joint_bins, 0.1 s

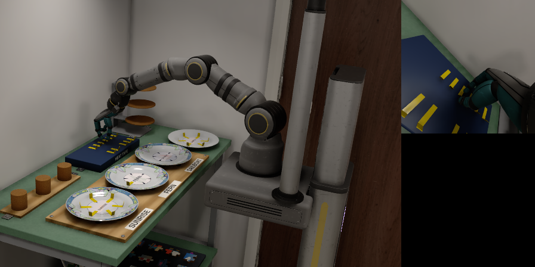R joints 12 58 3 60 4 34 -14, 659 -87 46, -15 0 -99, 99 -1 -15, 5, tips 12 27 105, 13 52 106, 6 37 62. Torso joints 540. Base. Camera -234 1490 731, 30 -89 -34, -94 -34 8

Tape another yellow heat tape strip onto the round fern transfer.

128 128 128 128 128 128 128 14 128 128 128 128 128 128 128 128 128 128 128 128 128
